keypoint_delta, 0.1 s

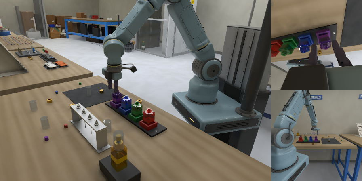R -88 339 798, 0 100 1, -62 -1 78, 37. Base. Camera 448, 1 40 92, 100 -2 0

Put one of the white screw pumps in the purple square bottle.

R466484466490500513511500487 B500500500
